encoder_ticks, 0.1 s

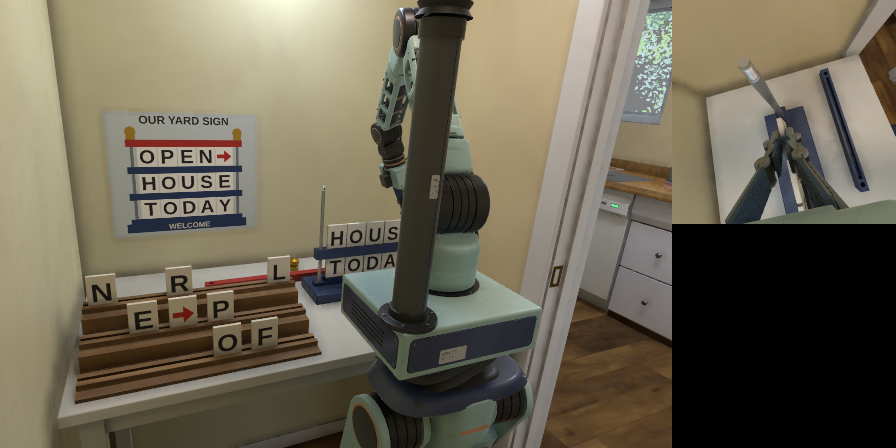R joints 7 29 -11 106 -24 42 -88, 489 -230 209, 0 -38 -93, -100 0 0, 7. Torso joints 434. Base. Camera -571 482 572, 87 -39 -30, -39 -92 6
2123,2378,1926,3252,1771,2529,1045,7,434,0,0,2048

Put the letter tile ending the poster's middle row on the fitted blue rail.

2123,2378,1926,3252,1771,2530,1045,24,434,0,0,2048
